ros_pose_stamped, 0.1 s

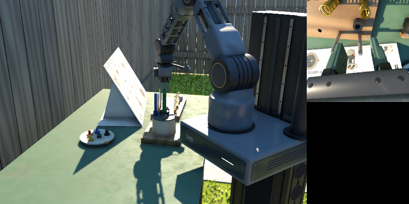R 3 -468 132, 0 -1 -100, 49 87 0, 46. Base. Camera 759 678 561, -49 -80 -34, -85 52 0
pose: {position: {x: 0.0025, y: -0.4678, z: 0.1320}, orientation: {x: 0.253, y: 0.967, z: -0.002, w: 0.000}}
gripper: {position: 0.0457}
base: {forward: 0.0000, left: 0.0000, turn_left: 0.000}

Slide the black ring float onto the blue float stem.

pose: {position: {x: -0.0026, y: -0.4648, z: 0.0993}, orientation: {x: 0.253, y: 0.967, z: -0.002, w: 0.000}}
base: {forward: 0.0001, left: 0.0000, turn_left: 0.000}
